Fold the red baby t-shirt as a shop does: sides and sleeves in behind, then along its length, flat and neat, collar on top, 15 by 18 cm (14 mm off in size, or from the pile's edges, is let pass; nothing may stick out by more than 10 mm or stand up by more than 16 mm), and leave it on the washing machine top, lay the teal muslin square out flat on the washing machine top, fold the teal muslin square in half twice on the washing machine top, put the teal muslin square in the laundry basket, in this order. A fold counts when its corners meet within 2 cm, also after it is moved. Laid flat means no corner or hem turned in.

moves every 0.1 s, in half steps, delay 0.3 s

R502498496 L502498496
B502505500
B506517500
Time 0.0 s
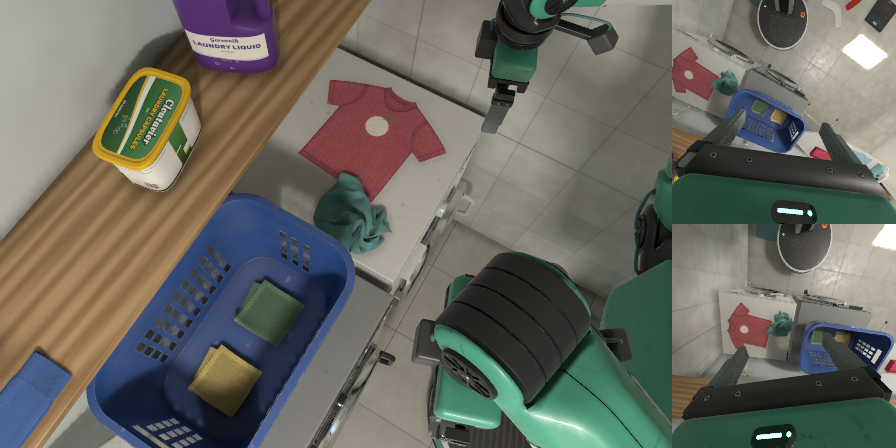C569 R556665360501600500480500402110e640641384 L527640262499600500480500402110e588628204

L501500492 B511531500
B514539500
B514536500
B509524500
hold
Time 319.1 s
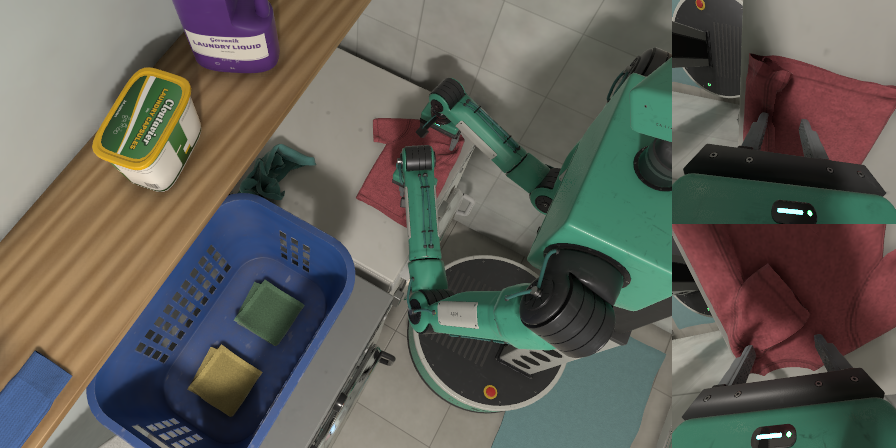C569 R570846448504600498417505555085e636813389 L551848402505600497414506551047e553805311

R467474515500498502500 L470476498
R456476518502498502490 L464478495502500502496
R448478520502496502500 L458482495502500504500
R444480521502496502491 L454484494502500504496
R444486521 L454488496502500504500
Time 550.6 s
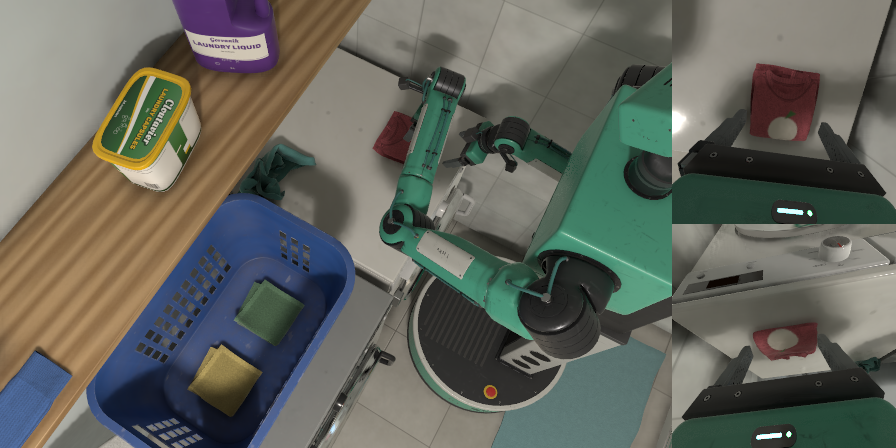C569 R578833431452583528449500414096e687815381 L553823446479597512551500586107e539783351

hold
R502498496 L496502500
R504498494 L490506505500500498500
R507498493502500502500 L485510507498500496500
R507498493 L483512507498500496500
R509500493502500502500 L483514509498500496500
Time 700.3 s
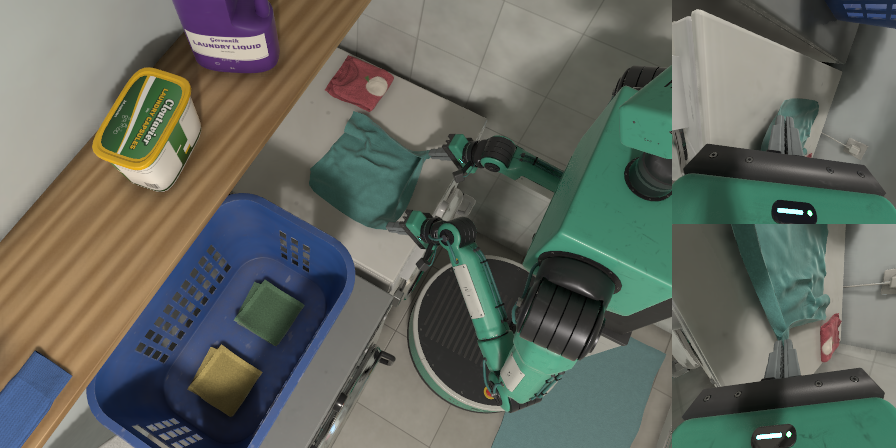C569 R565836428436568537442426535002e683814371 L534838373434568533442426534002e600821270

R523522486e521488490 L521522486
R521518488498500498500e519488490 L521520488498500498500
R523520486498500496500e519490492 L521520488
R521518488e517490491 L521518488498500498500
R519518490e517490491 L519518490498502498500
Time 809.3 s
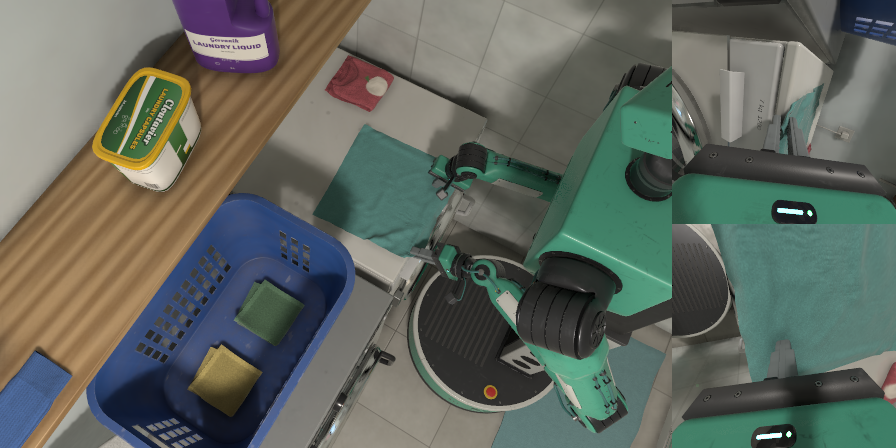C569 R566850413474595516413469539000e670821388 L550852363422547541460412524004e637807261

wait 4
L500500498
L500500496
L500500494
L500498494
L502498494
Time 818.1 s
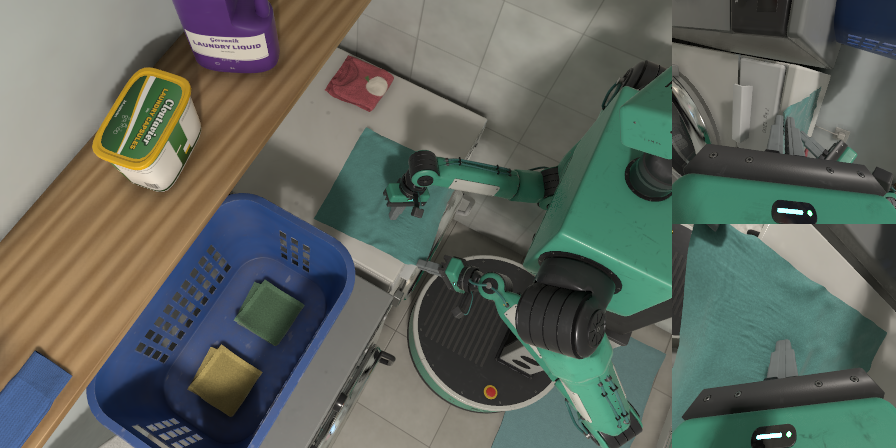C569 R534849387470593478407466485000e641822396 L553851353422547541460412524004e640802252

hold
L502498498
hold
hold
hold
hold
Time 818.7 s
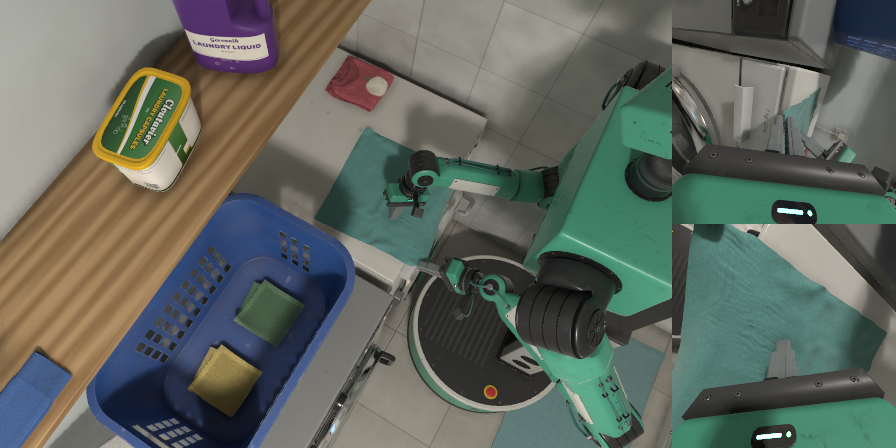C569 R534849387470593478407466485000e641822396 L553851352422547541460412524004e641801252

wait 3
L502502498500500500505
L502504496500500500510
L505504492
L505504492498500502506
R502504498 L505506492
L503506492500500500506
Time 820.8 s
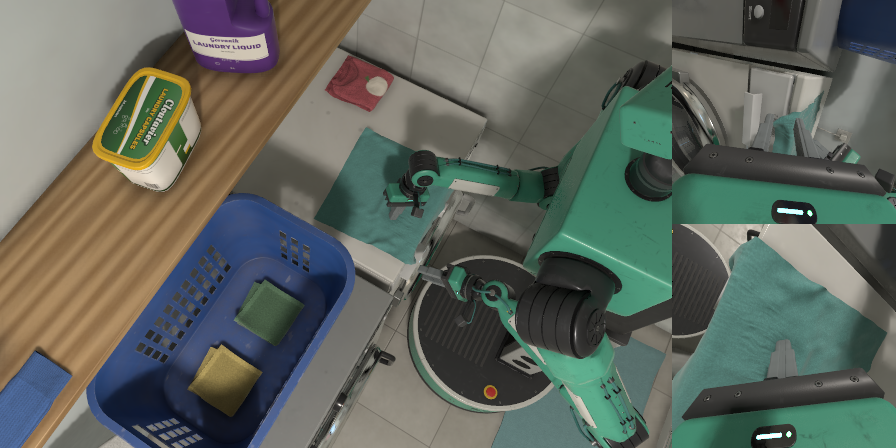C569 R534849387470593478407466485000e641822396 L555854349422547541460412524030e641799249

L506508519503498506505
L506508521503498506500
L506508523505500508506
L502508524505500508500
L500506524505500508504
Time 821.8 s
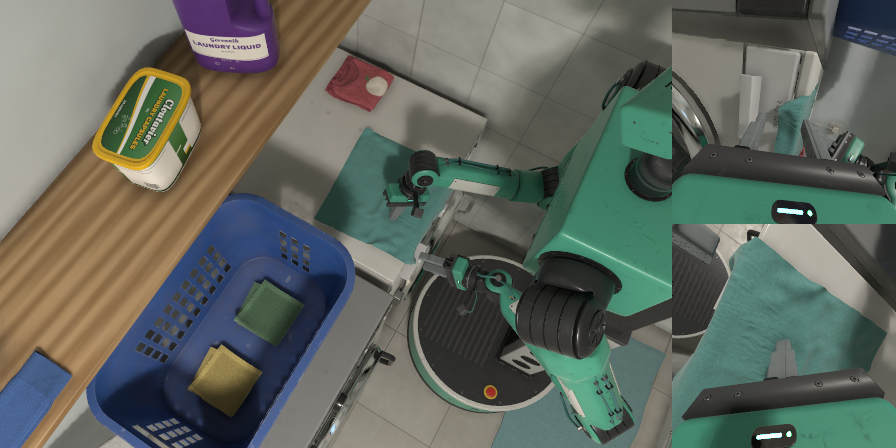C569 R534849387470593478407466485000e641822396 L556857360416534543471406518055e638805257

L486500519
L485500515
L483498511
L485498509
L489498507
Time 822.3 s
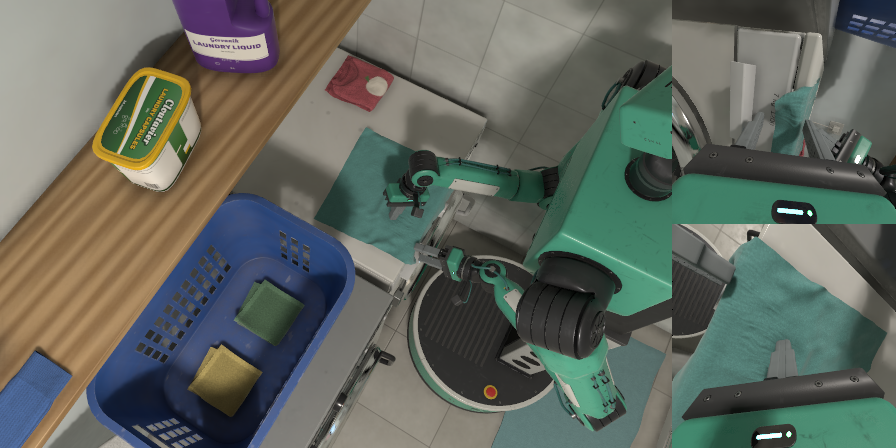C569 R534849387470593478407466485000e641822396 L552858366416534543470406518058e636808263

L494498503
hold
hold
hold
L498498496
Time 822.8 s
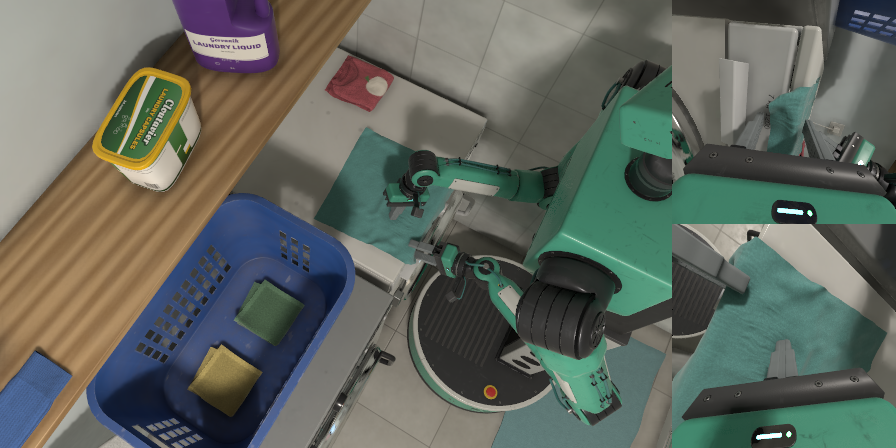C569 R534849387470593478407466485000e641822396 L550857367416534543470406518058e636809265

L495498490
L493498487502502500500
L495500488
L493500487
L493498485
L495498488
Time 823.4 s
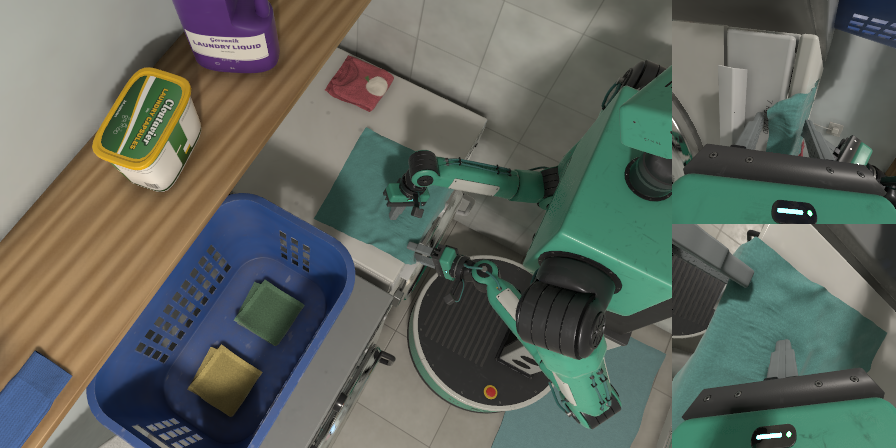C569 R534849387470593478407466485000e641822396 L548857364417534544471406517058e635809263

L495498490
L497496492
L499496494502500502494
L502496496505500508500
L504494496509500515489
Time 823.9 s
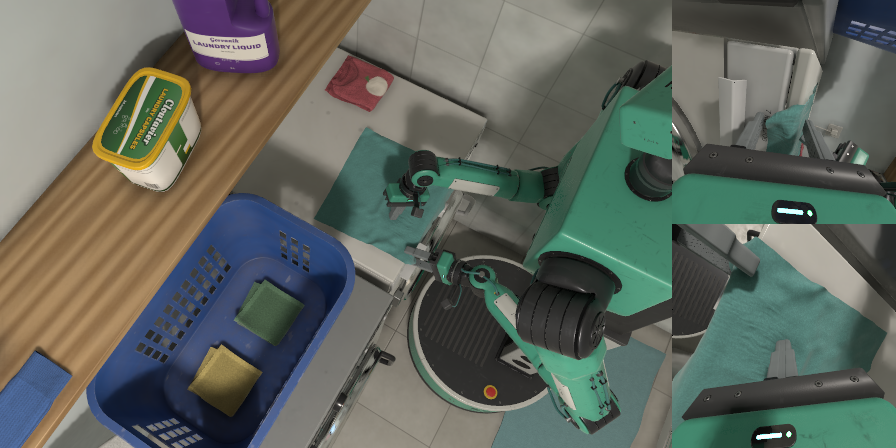C569 R534849387470593478407466485000e641822396 L546857362417534544471406517058e634808260

L508492495511500517500
L508490495509500517493
L510488495509500515500
L511490493509500513491
L511488493507500513500
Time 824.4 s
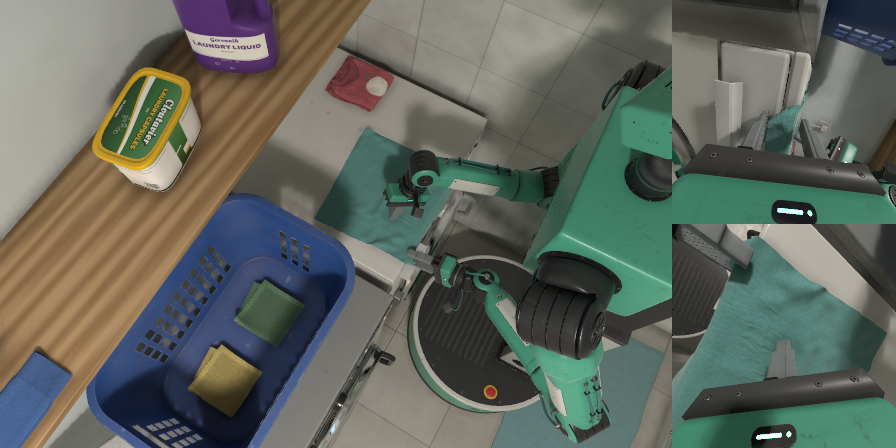C569 R534849387470593478407466485000e641822396 L548855361413519546483402510040e627810255

L513488493507500513492
L512486495505500510500
L510486495503500506494
L506488497
L504490498
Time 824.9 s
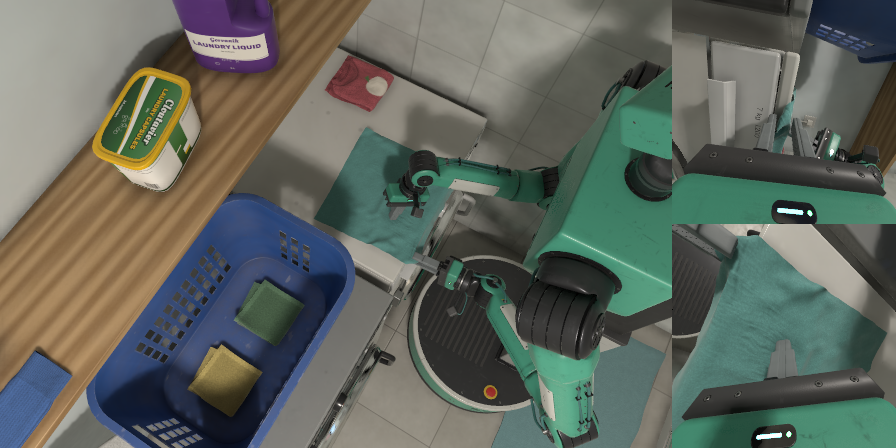C569 R534849387470593478407466485000e641822396 L550852359412508546493400504023e622810252

L500494500
L498498504
L494498505
L491498507
L489498507
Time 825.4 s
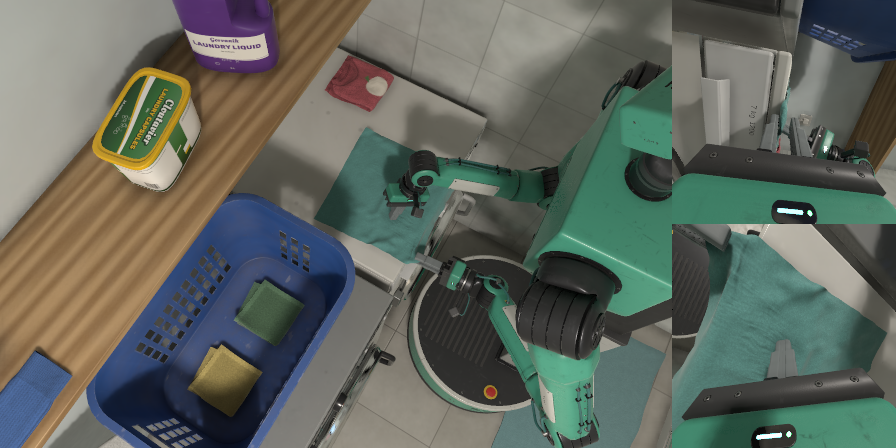C569 R534849387470593478407466485000e641822396 L551851359412507546494400503017e622810251

L490500505
L494500503
hold
hold
hold
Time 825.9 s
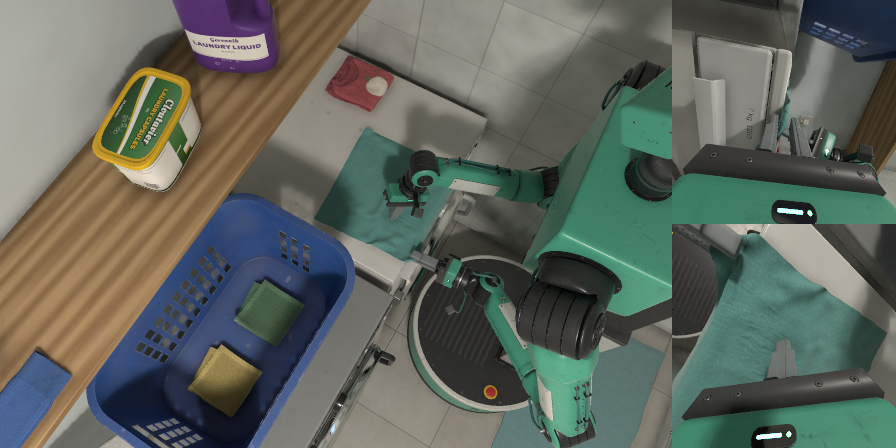C569 R534849387470593478407466485000e641822396 L548851360412507546494400503017e621811253

R504498500 L504498502
R506490502502502498500 L507498507e507500509
R508484503502504498500 L509498511e509500511
R510482503502506498500 L509498511500500502497e505502510
R513488507502508500500 L507498509e503502508
R515492509504508498500 L505500506
R519496510506510499500 L505500506
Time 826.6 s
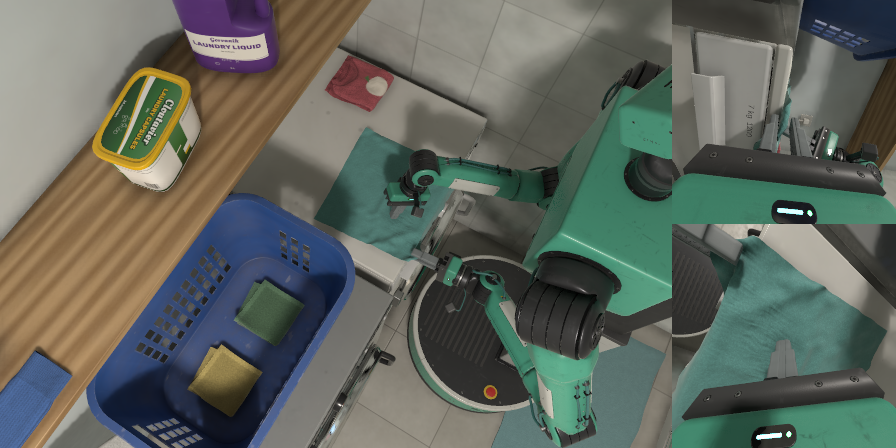C569 R536847387471593480406468487000e641822395 L549851362412507546494400503014e622811254

R521496512506512499500 L505500508
R523496514506512499500 L507498507
R527496516506512499500 L508498505
R529496516506512499500 L506500504
R533496517506514499500 L503500506500500500497
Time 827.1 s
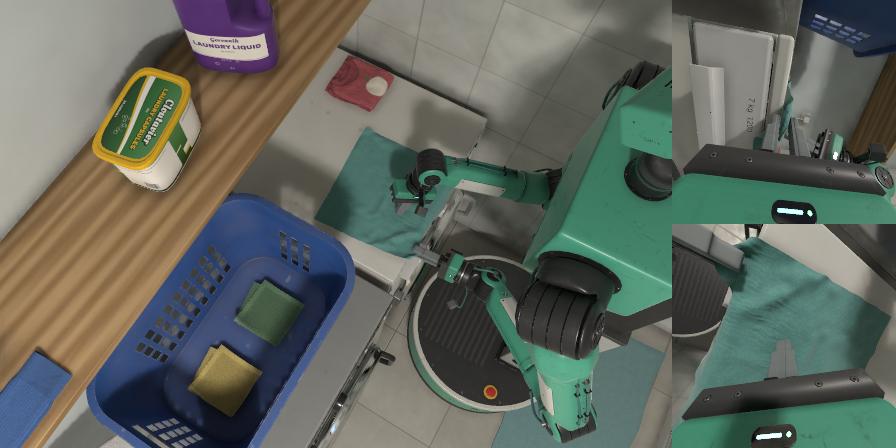C569 R540846391470595487405470495000e645823394 L550851364412506546495400504014e623812256

R533498519506514499500 L503500506
R534498521506514497500 L506500504
R534498521506514497500 L506498504
R532498521508512499500 L505498506
R530498521508512499500 L505500506
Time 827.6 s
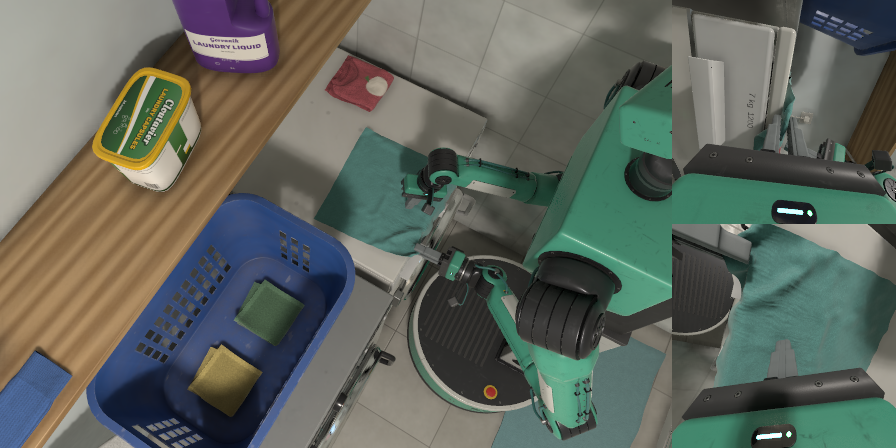C569 R547845395471595495404471504000e652823392 L551851366412506546495400504011e623812257

R528498520506514499500 L507500507
R529500518506514499500e522500502 L507500507
R527502516506510499500 L507498509
R525504516506510499500 L507498511
R523506516504510500500 L507500511
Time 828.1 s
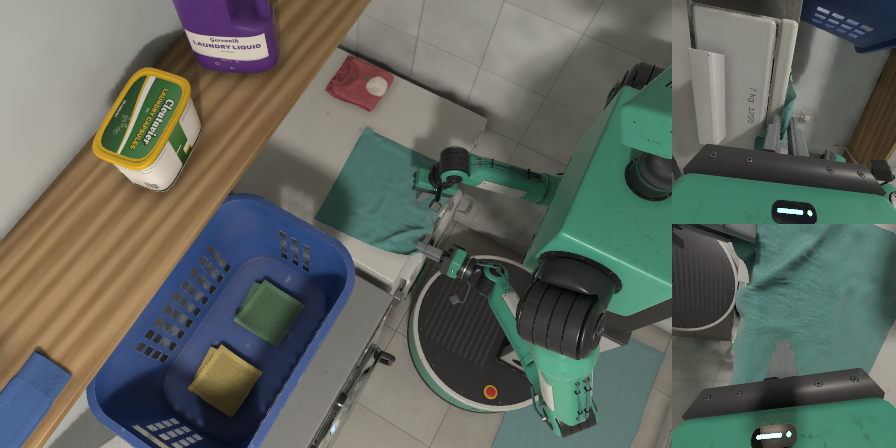C569 R556845401473596505405472515000e659822391 L553851368412506546495400503011e624812259

R521508516504508500500 L507500509
R521508516504508498500 L507498509
R519508514504508498500 L507498511
R517510511504508500500 L507500511
R515508511504506500500 L507500509
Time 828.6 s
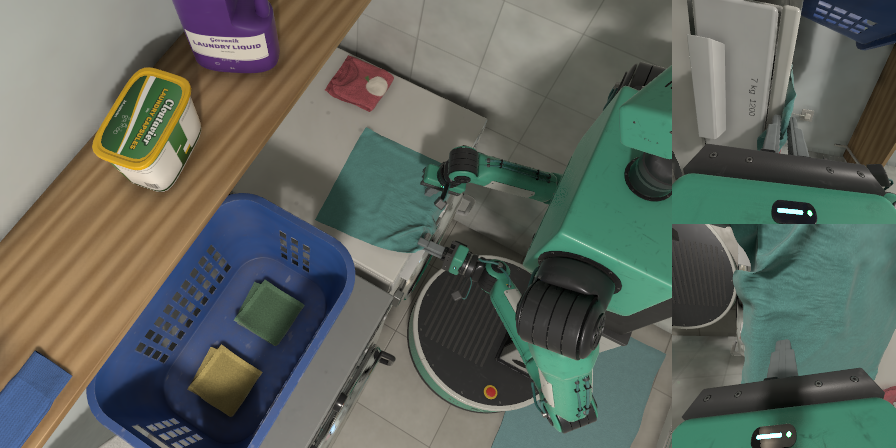C569 R561847405474596510406472521000e664822391 L554851370412506546495400504011e625813261

R513506509504506500500 L505498506
R508504505
hold
hold
hold
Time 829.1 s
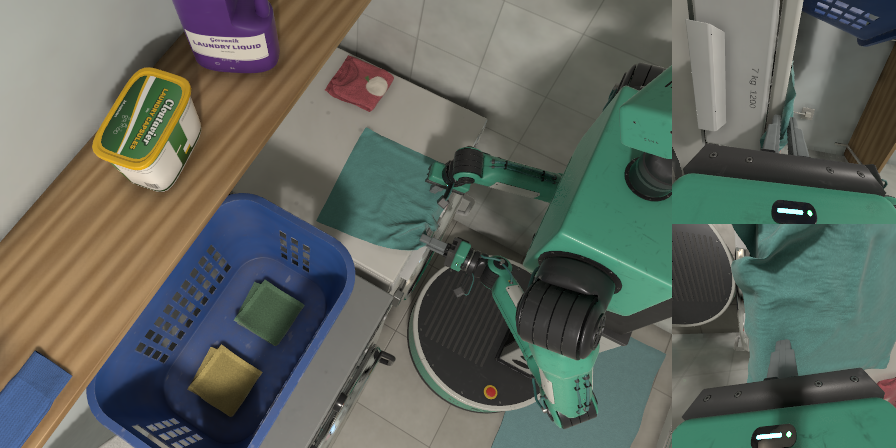C569 R565849408475596515408472526000e668821390 L555851373412506546495400504011e625813263

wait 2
R500500500
R500502500
R500504500
R500504500
R500506500
hold
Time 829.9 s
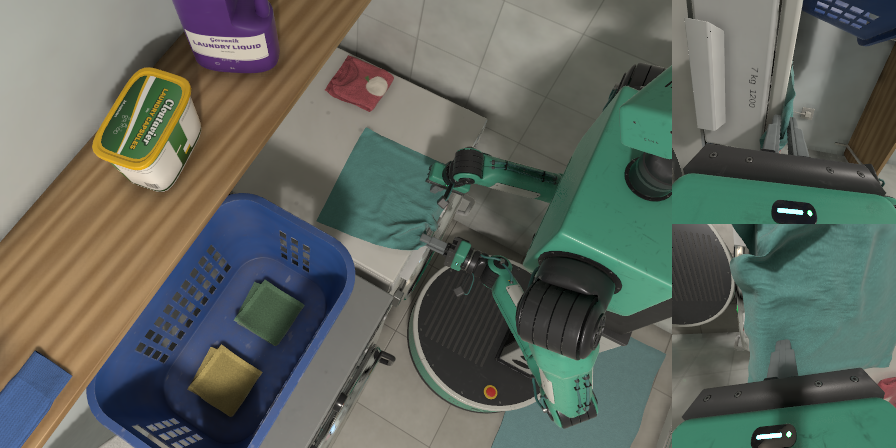C569 R565850408475596515408472526000e668821390 L555851372412506546495400504011e625813263

R500504500
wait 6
L500502498500500498496
L498504496
L497502494
L495500492
L493498489
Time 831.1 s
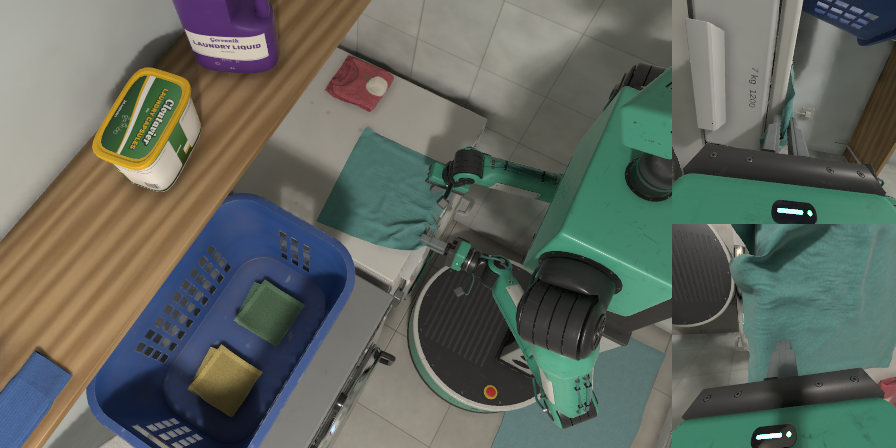C569 R565850408475596515408472526000e668821390 L555851372412507546494400503011e625813263

L493496487
L493494487
L493494487
L491494485
L491494483
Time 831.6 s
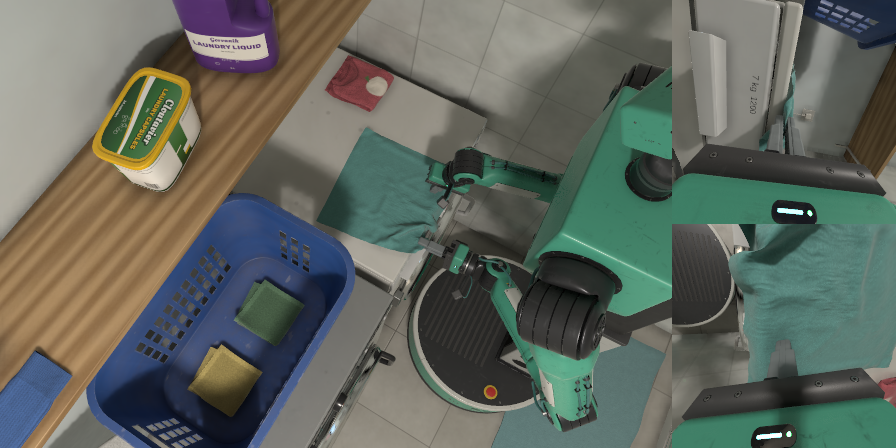C569 R565850408475596515408472526000e668821390 L554851370412507546494400503005e624813260

L491494483
L491494485500500498500
L491494485498500496500
R502504500 L491492485497500494500
L489492487495500494500
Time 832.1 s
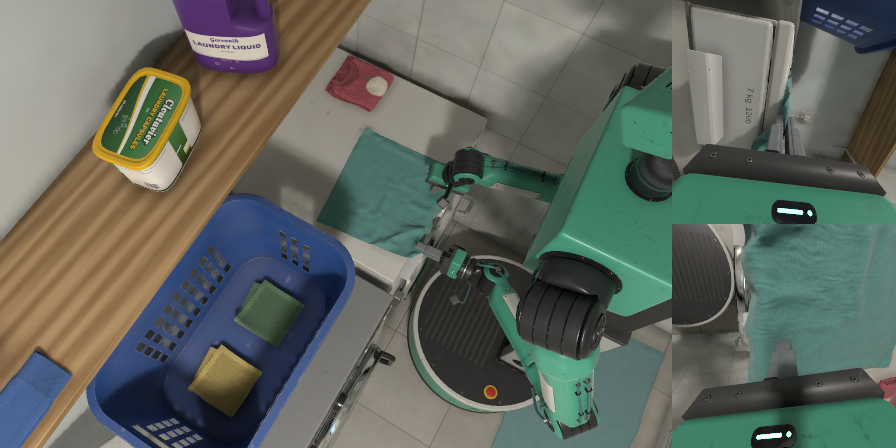C569 R565850408475596515408472526000e668821390 L551850366412507547494400504005e624812257

L489494487497500494500
L491496487497500494500e518490496
L491496487497500494500
L491498489
L489498491498500498500
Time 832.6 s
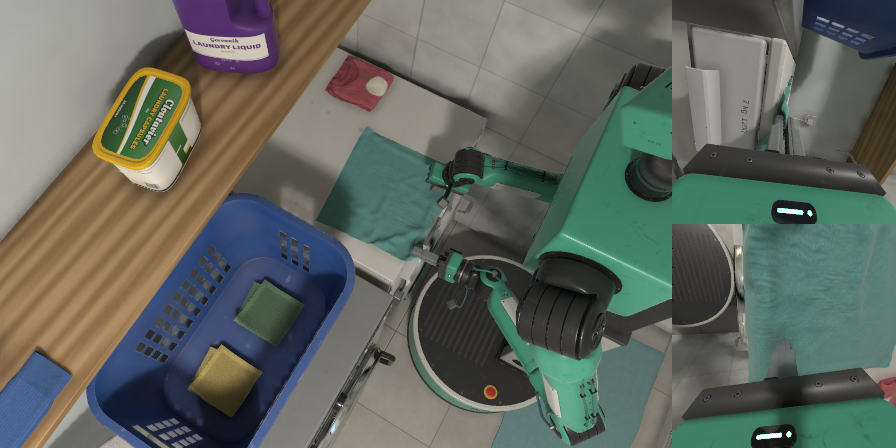C569 R565850408475596515408471526000e668821390 L549848362412514546488401507005e627809254

L491498493
L490498495
L490500495
L490500495
hold
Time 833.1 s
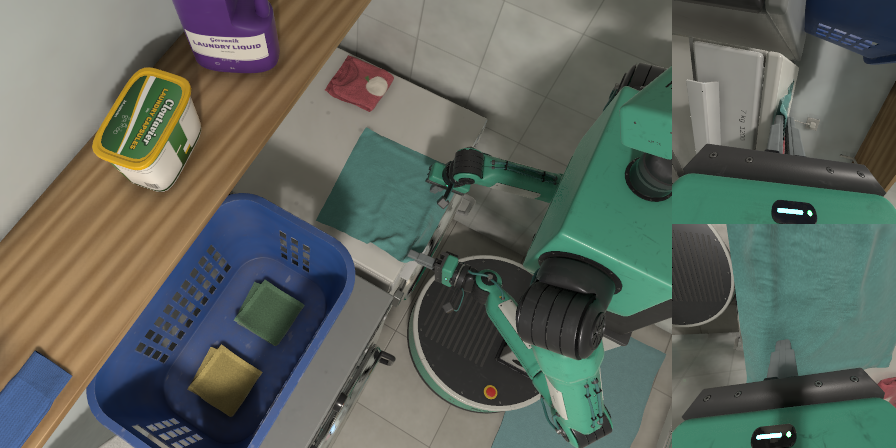C569 R565850408475596515408471526000e668821390 L546848360413517546485402509005e628808253

hold
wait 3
L502498502
hold
hold
hold
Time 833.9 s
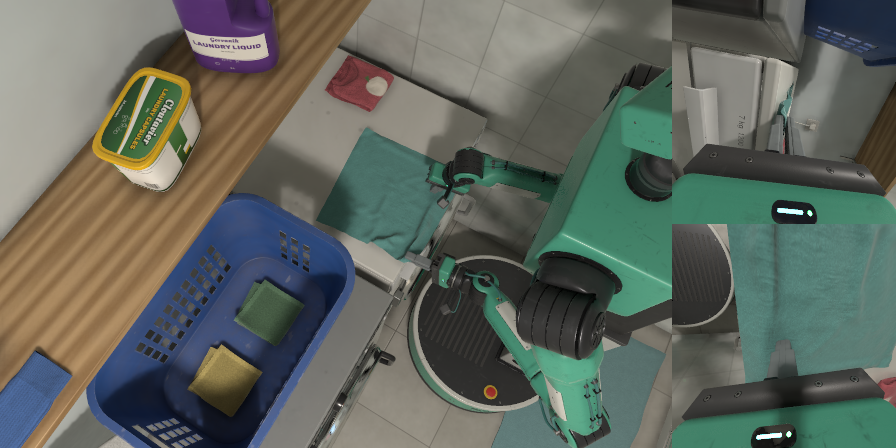C569 R565850408475596515408471526000e668821390 L544848359413517546485402509005e628809253

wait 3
L500496500500500500509
L500492500500500500521
L500486500
L500490500498500500509
L500488500
L500490500
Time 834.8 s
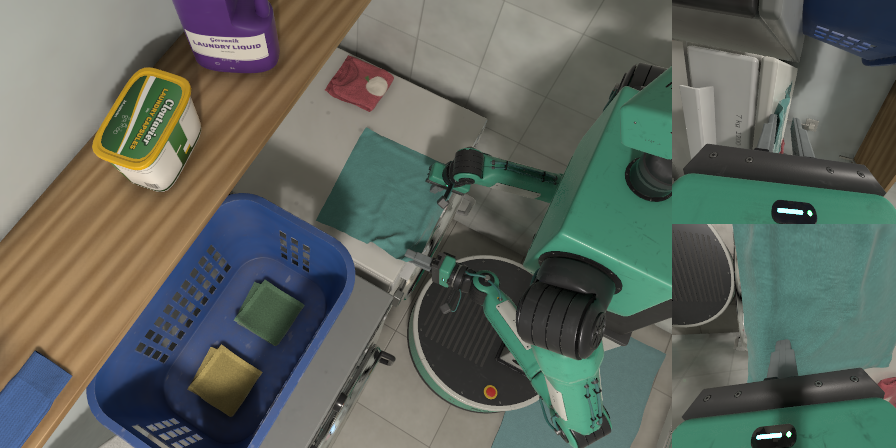C569 R565850408474596515408471526000e668821390 L544847359413517546485401508025e628808253

hold
hold
hold
hold
L506500497
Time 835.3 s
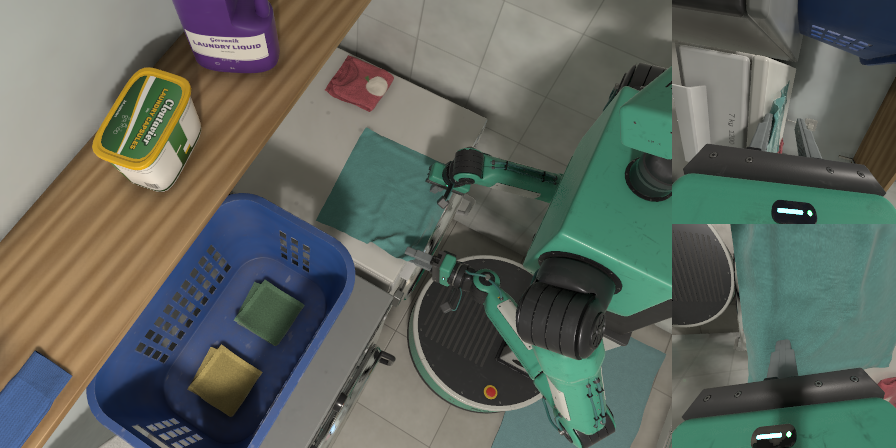C569 R565850408475596515408471526000e668821390 L544844359413517546485402509034e630808253

L513500493
L515500491
L515502491500498498503
L517504491
L519506492500500500503
L519510490
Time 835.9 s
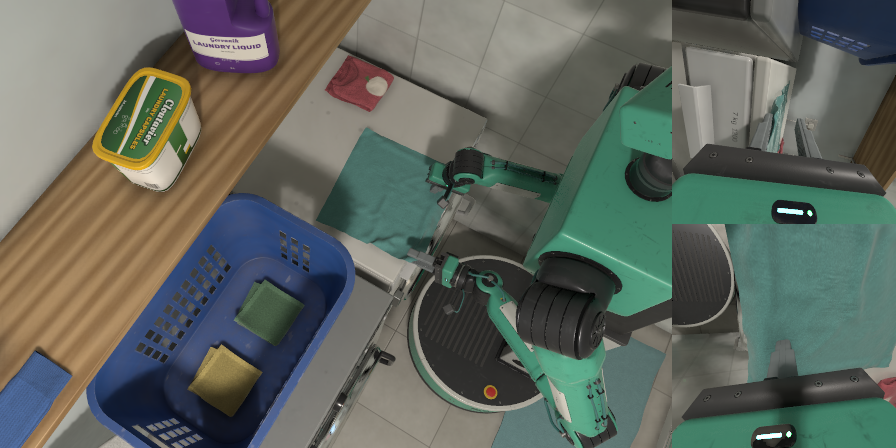C569 R565850408475596515408471526000e668821390 L546845358413518546485402509035e631806252

L521512490500500500503
L521516492
L516516495
L516520501
L518520505500500500505
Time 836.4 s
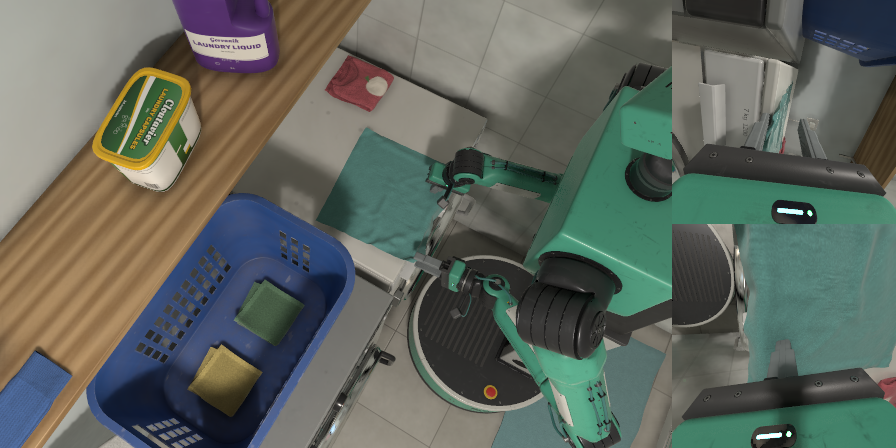C569 R565850408475596515408471526000e668821390 L551847355413518545484402509043e631805249

L519520512
L519520516
L517516517
L515512517500500500504
L512508519
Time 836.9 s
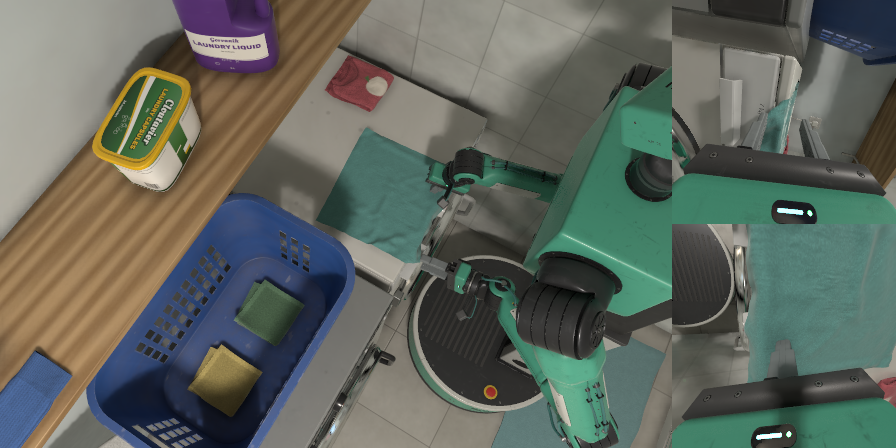C569 R565850408475596515408471526000e668821390 L556852357413518545484402509048e630806251

L510506521
L510506521
L508506519
L506504519e508504519
L506502521500500500503
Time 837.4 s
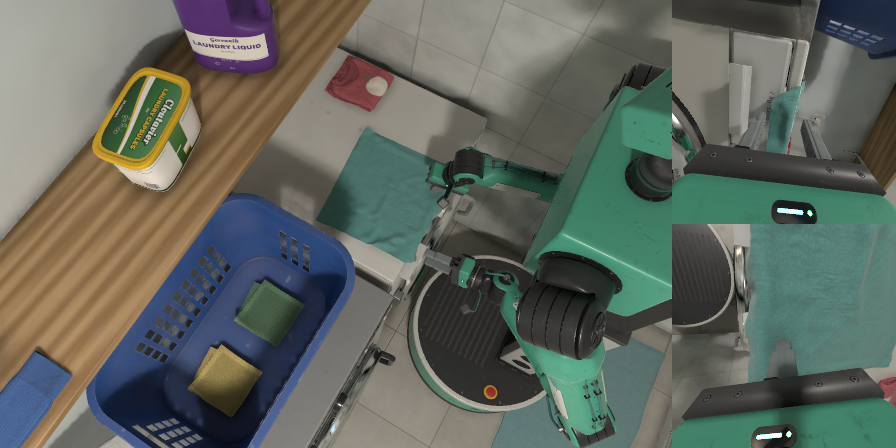C569 R565850408475596515408471526000e668821390 L560855362413518545484402509052e630808255

L506500519
L505500514
L503500508
R500504500500500498500
hold
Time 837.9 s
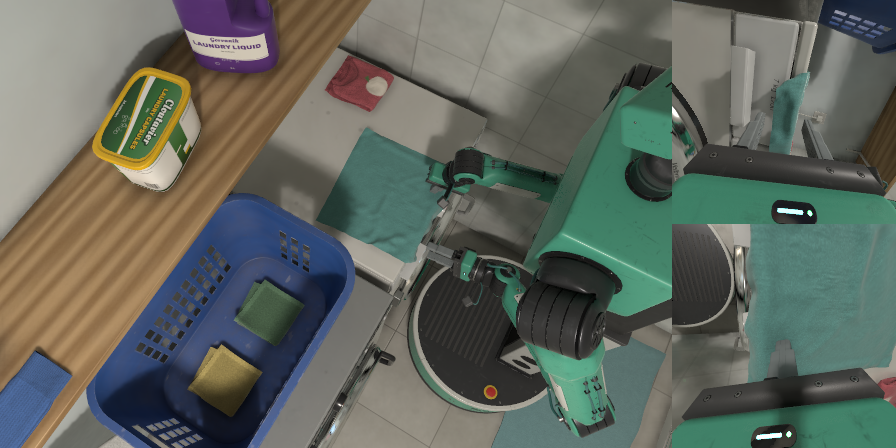C569 R565850408474596515408471526000e668821390 L561856367413518545485402509055e632809260

L500500500
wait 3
L502500502
L503500506
L505500508
L507500511
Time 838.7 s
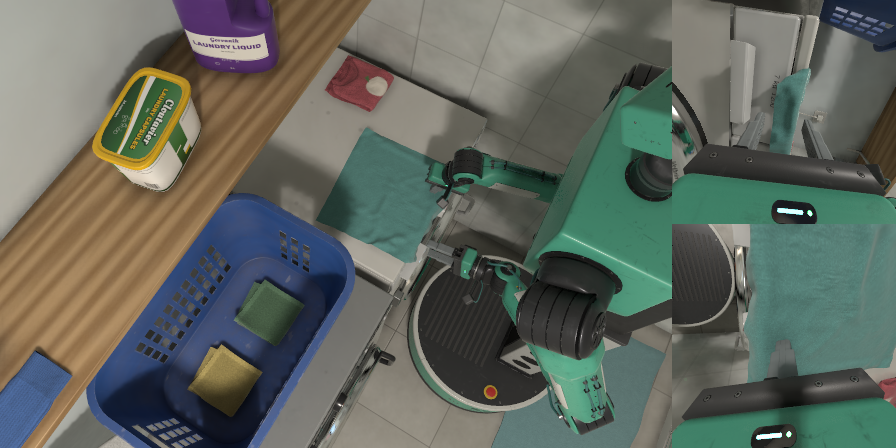C569 R565850408475596515408472526000e668822390 L561856367413518545485402509055e632810260

L507502511
L505502510
L505500510
L505500512
L507502513
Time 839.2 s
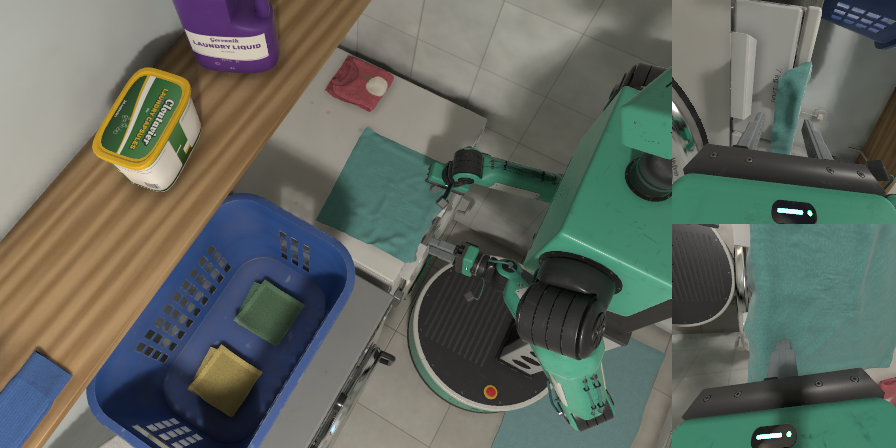C569 R565850408475596515408472526000e667822390 L563857370413518545485402509055e632810262

L507502515500500500503
L505500514
L505500514
L505500512
L505500514
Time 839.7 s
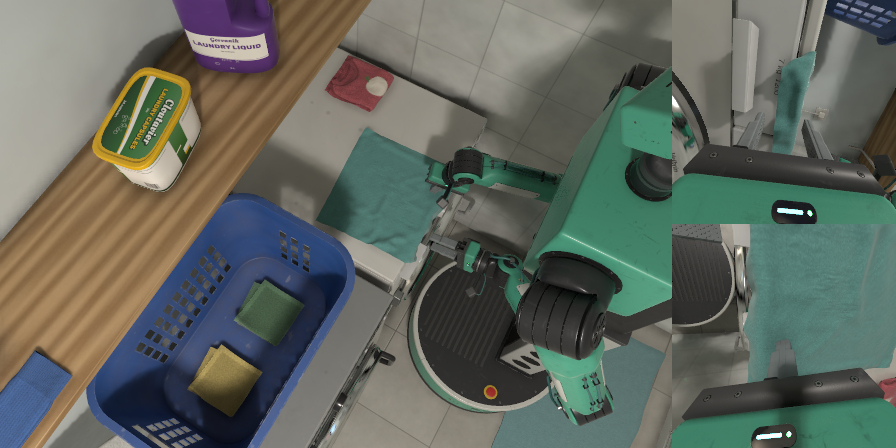C569 R565850408475596515408472526000e667822390 L564857374413518545485402509058e632811266

L503502516
L500502518500502502500
L496500520
L494500520500500500500
L493500515
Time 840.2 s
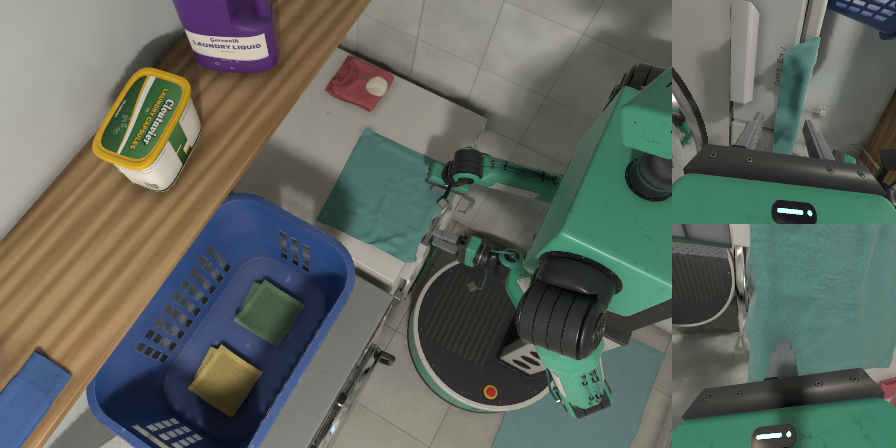C569 R565850408475596515408472526000e667822390 L565857378413517546485402509058e632812269

L489500511
L485498511
L483496511500500500497
L487494507
L494490503502500500492
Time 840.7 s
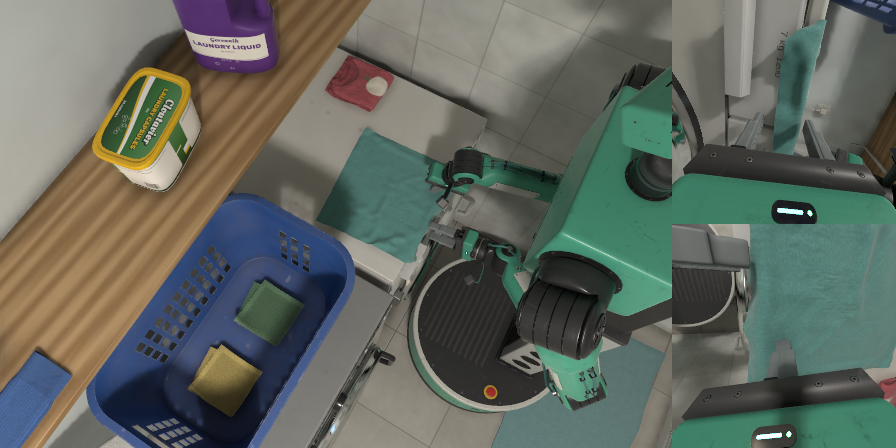C569 R565850408475596515408472526000e667822390 L563857382413517546485402509058e631813273

L500488500502500502500
L506484497503500506493
L511486493505500508500
L513488491507500511493
L513488491505500510500
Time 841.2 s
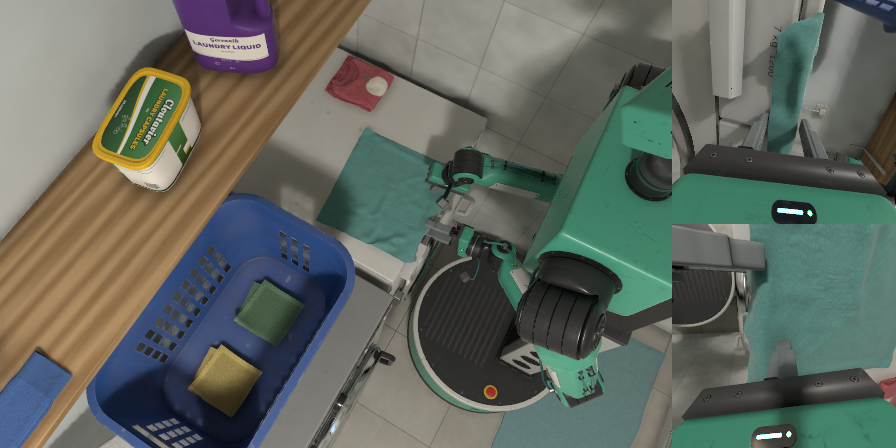C569 R565850408475596515408472526000e667822390 L561855383412516546486401508040e630814273

L513488493503500506493
L513490493502500504500e509494493
L513490493502500502492
L508488495
L504488496
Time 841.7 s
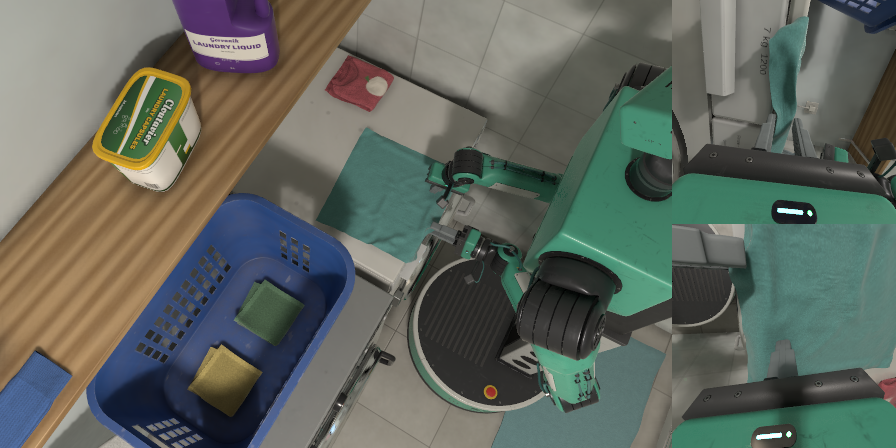C569 R564850408475596515408472526000e667821390 L564852381412507546494400504026e629814271

L500492498
L498496502
L496498504
L492500505
L490500505
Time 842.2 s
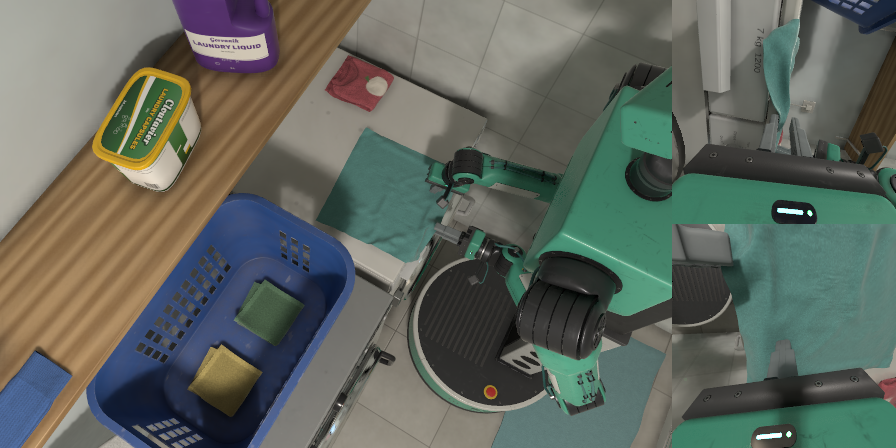C569 R565850408475596515408472526000e668821390 L565850380412506546494400503018e630813270

L487500507500500500497
L487500507
L487500507
hold
hold
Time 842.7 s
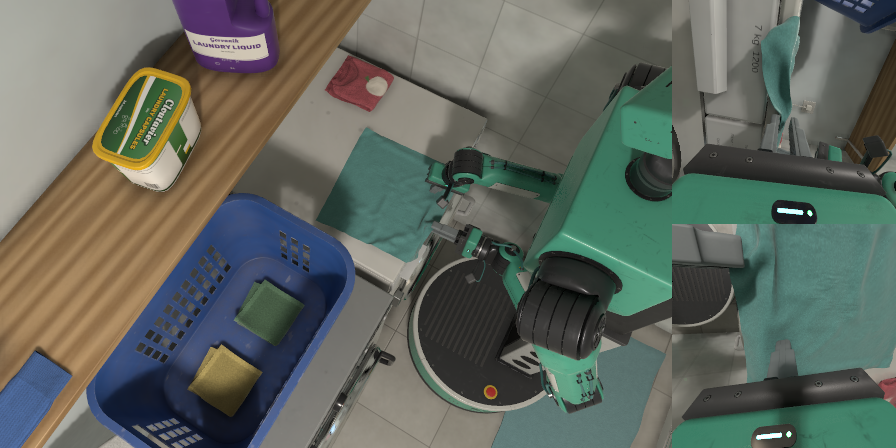C569 R565850408475596515408472526000e668821390 L563850382412507546494400503015e629814271

hold
hold
L498500496500502500496
L495500492498502500493
L493500487
L493500487
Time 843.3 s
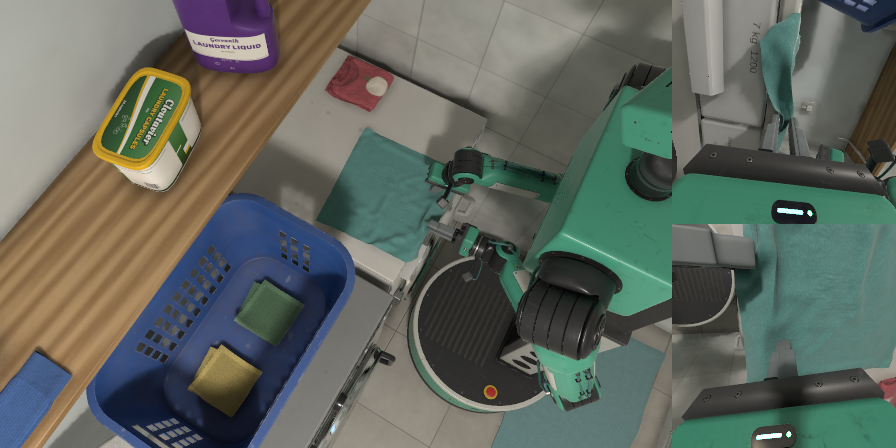C569 R565850408475596515408472526000e668821390 L561850382412507546494400503015e628814271

L491500485
L491500485
L491500485
L491500487
L493500487
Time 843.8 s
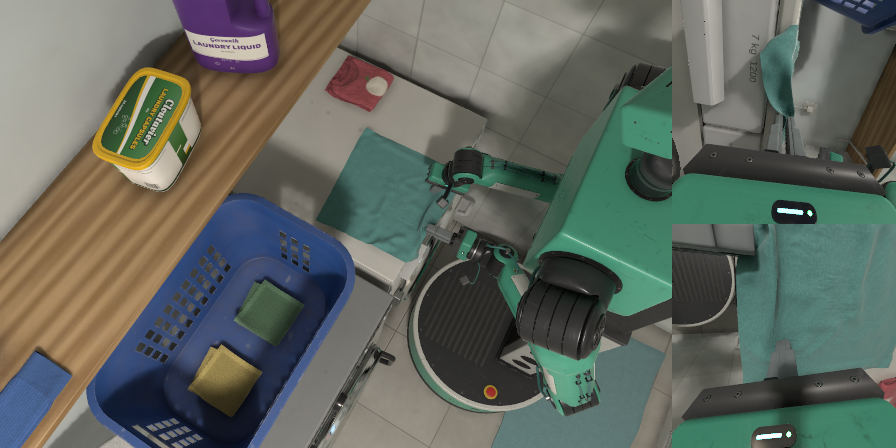C569 R564850408475596515408472526000e668821390 L559850379412507547494400504006e627814268

L495500490
L497500494
hold
hold
L500498500
